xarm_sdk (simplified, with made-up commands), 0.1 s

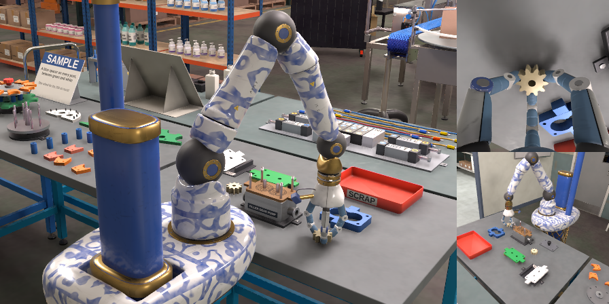R 362 -169 25, 0 0 -100, 90 44 0, 36, tips 0 -30 146, 25 12 146, -19 9 145. Base. Camera -877 -813 784, 73 57 -36, 62 -79 1
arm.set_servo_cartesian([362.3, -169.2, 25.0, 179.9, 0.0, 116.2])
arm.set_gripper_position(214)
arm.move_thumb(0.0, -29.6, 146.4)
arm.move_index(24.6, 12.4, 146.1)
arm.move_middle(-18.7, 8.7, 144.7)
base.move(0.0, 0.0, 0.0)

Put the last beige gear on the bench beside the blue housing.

arm.set_servo_cartesian([362.3, -169.2, 21.8, 180.4, 0.1, 116.2])
arm.set_gripper_position(123)
arm.move_thumb(0.0, -14.9, 141.5)
arm.move_index(12.5, -1.8, 139.7)
arm.move_middle(-15.6, 5.4, 143.2)
base.move(-0.1, 0.1, 0.0)
